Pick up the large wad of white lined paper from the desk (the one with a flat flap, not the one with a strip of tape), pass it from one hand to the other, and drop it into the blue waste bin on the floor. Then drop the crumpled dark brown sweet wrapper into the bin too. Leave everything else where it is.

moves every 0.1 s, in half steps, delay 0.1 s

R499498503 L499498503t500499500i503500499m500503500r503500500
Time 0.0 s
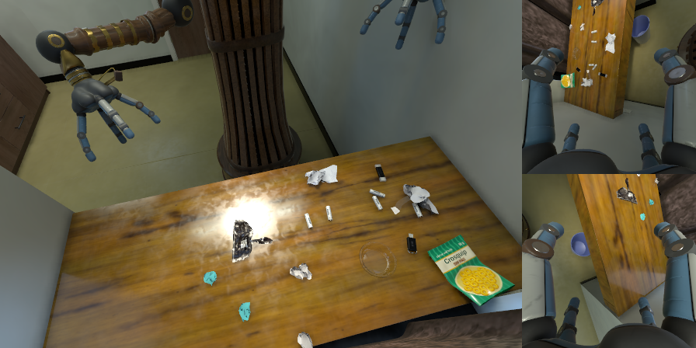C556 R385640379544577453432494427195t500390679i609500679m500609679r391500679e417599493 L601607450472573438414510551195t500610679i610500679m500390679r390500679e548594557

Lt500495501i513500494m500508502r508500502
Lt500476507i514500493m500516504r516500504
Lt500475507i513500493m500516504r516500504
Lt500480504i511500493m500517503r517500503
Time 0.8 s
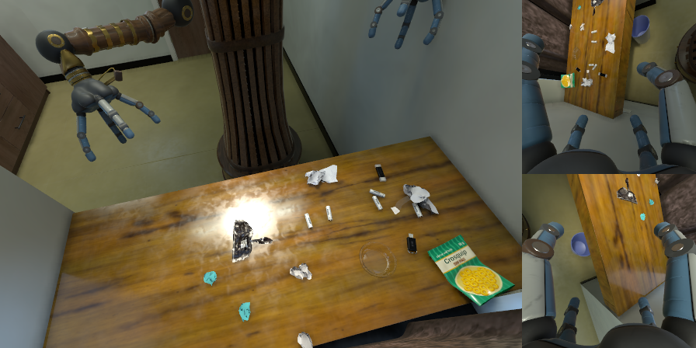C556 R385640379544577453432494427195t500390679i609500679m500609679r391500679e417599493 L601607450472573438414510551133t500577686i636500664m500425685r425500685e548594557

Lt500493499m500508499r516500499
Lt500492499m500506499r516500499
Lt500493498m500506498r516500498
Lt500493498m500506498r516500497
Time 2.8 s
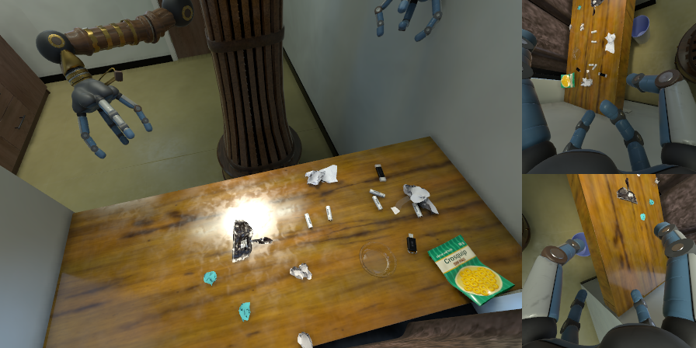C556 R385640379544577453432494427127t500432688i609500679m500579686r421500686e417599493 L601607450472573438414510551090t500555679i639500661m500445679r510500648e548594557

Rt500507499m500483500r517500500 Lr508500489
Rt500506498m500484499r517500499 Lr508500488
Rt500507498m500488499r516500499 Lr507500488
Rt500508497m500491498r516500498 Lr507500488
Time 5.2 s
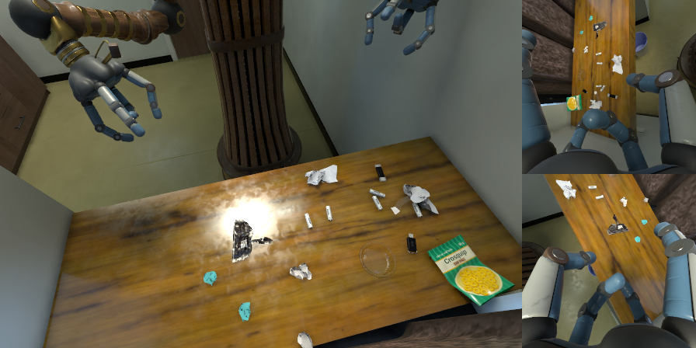C556 R419609361553579469423529443070t500455679i609500679m500545679r521500638e413597473 L581600422459571443423507564090t500555679i639500661m500445679r526500614e548599530

R571432463519508488500r506500488 L458484442503510501500
R571434462518508486500r504500490 L458484442504510498500
R570434464516510487500r502500492 L458484442507510495500
R557444471512508488500r501500494 L463484453508508494500
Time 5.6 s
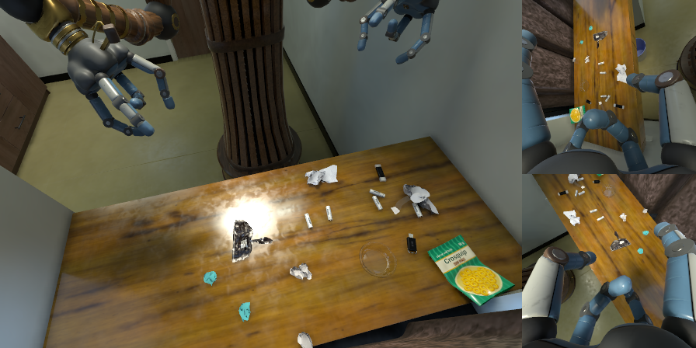C556 R435594353558578476423543454070t500455679i609500679m500545679r527500625e413592458 L572597409455574449429505570090t500555679i639500661m500445679r526500614e544599512

R538462482510504492500r500500495 L477488471507506495500
R527472491507504495500r500500495 L483492481503504497500e502494469
R525474492505504496500r499500495 L487492484503502497500e515496483
R527476491504502494500r499500495 L489492483504502498500e516496482
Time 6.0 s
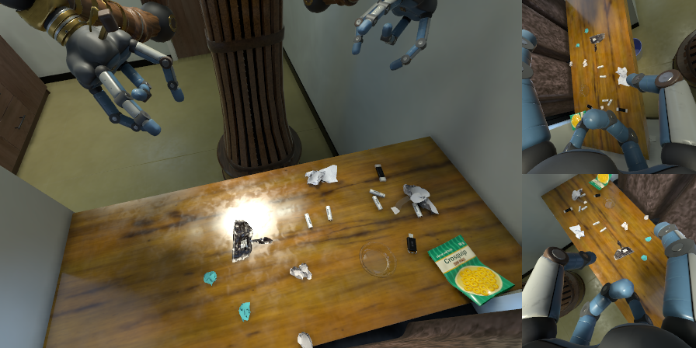C556 R443587349560577479423549459070t500455679i609500679m500545679r527500619e413590451 L567596403456577454431504573090t500555679i639500661m500445679r526500614e543598504

R526476489506502493500r499500495 L486494482504504498500e517496480
R527474487507504495500 L484494478504504498500e519494479
R531472485507504495500 L483492475503504497500e521494478
R532468484507504495500r500500499 L481492475503506497500e523492477
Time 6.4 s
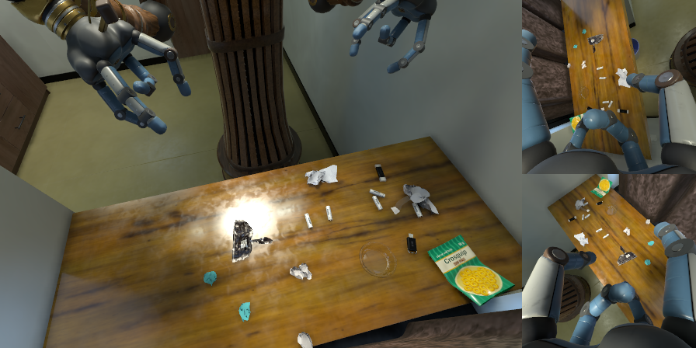C556 R449582346563575481424554464070t500455679i609500679m500545679r526500614e415587445 L564594398456579458434503575090t500555679i639500661m500445679r526500614e547597500

R531468487508504494500 L479492476504506498500e523492477
R539462484510506493500 L477490471506506498500e527490471
R554450473513508490500 L470486460507506495500e532484458
R562440467515508489500e498464444 L468486455507508495500e534482453
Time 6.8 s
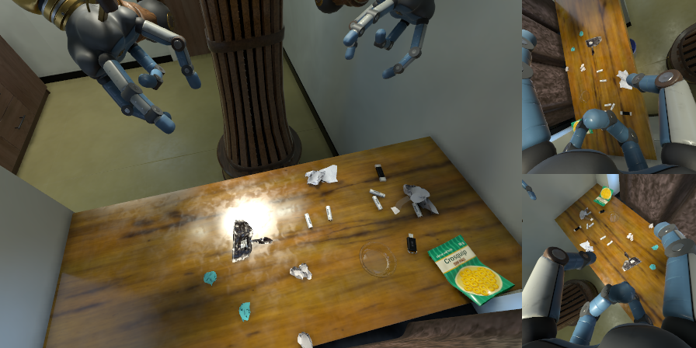C556 R458573341566573485426561472070t500455679i609500679m500545679r526500614e417582436 L559593390457583464437501578090t500555679i639500661m500445679r526500614e553594493

R559446471513508490500e481466449 L469488457507508495500e531480454
R540462481510506492500e481474465 L477490471505504496500e522484465
R516480496e491488484 L489494489
R502492504 L496496502
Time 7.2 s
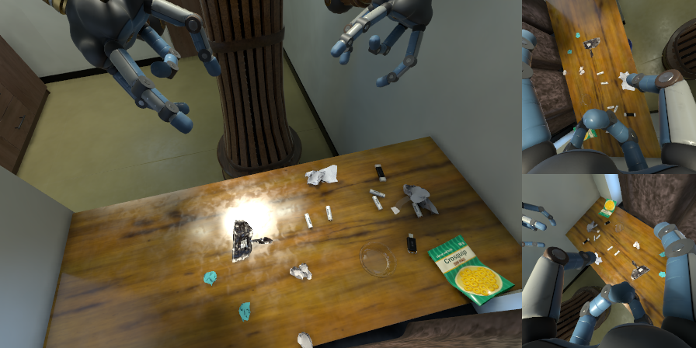C556 R468565336569571488428566480070t500455679i609500679m500545679r526500614e414577429 L554591383458585469440500580090t500555679i639500661m500445679r526500614e558591487

hold
hold
R499500503500502500500
hold
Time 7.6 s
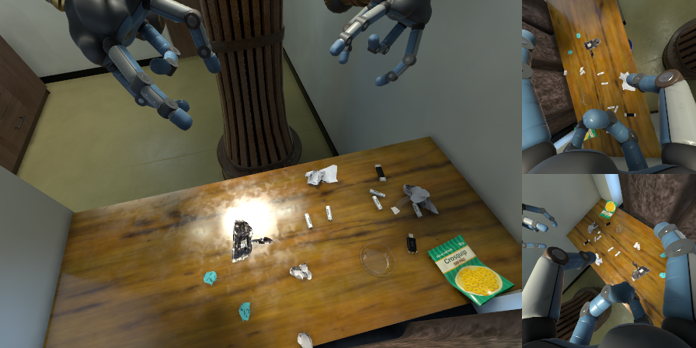C556 R468565336569571487428567480070t500455679i609500679m500545679r526500614e414577429 L554591383458585468440500580090t500555679i639500661m500445679r526500614e558591487

L500500500
hold
hold
hold
L501500502
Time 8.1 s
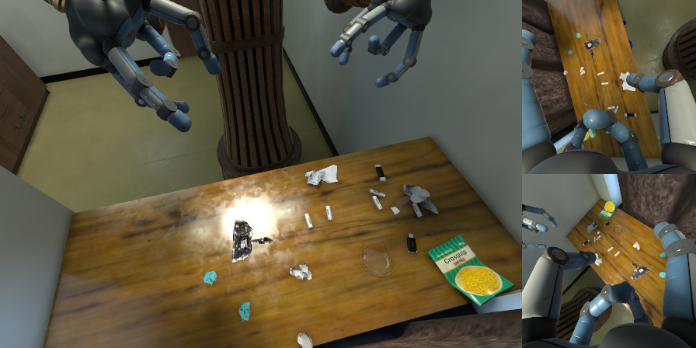C556 R468565336569571487428567481070t500455679i609500679m500545679r526500614e414577429 L554591383458585468440500580090t500555679i639500661m500445679r526500614e558591487

R502504504e500502496 L501506502e504504494
R501514502e500512494 L501514502e504514494
R501522502e500522494 L501522502e502522495
R501528502e500528496 L501528502e502530495
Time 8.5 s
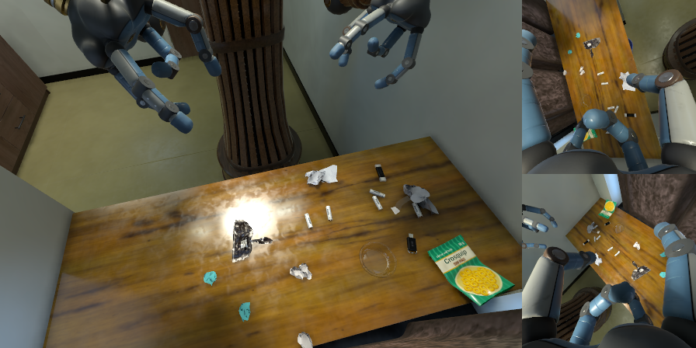C556 R468567336569571487428567481070t500455679i609500679m500545679r526500614e414580429 L554594383458585468440500580090t500555679i639500661m500445679r526500614e558595487

R499536503e500534496 L499536503e502536495
R500544504e499540498 L500544504e501540497
R500550504e501542502 L500550504e500542500
R499546503e502540499 L501548502e500540500
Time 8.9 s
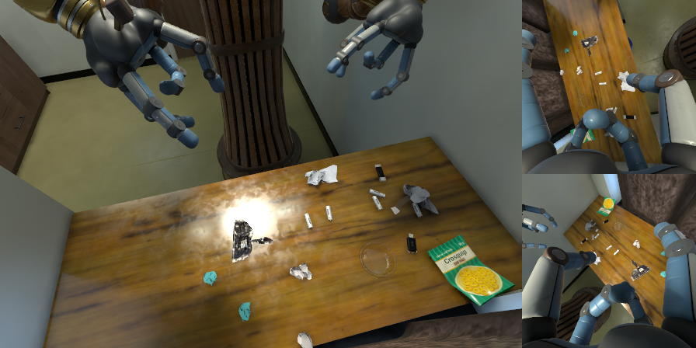C556 R468576336569571487428567481070t500455679i609500679m500545679r526500614e414590430 L554603383458585468440500580090t500555679i639500661m500445679r526500614e558604488

R501540502e500538496 L501542502e500538496
R501536502e500536496 L502538504e502538495
R501538502e500536496 L500538504e502538495
R500540504e501538497 L499538503e502538495
